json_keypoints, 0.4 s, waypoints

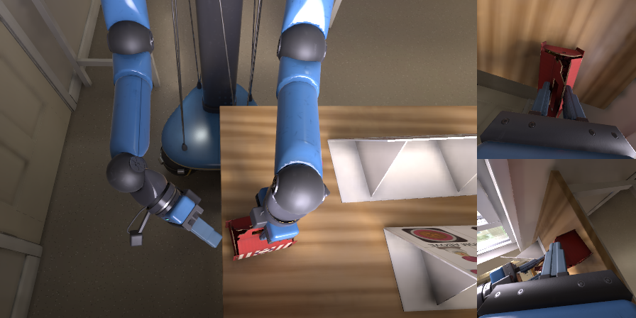R 698 5 106, 44 71 -54, -28 -46 -84, 0. L 674 113 112, 3 -9 -100, 97 22 1, 28. Base. Camera 819 20 746, -44 6 -90, 1 100 6
{"right": {"points": [644.9, -81.2, 171.4, 700.7, 9.1, 114.7, 695.0, -0.1, 97.9]}, "left": {"points": [670.7, 124.2, 231.8, 697.1, 118.3, 112.5, 650.7, 107.7, 112.2]}, "base": [0.0, 0.0, 0.000]}

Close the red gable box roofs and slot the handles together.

{"right": {"points": [644.0, -80.6, 171.6, 700.6, 9.3, 114.8, 694.8, 0.1, 98.0]}, "left": {"points": [670.9, 124.3, 225.7, 693.9, 117.5, 106.3, 653.4, 108.3, 106.3]}, "base": [-0.2, -0.1, 0.000]}
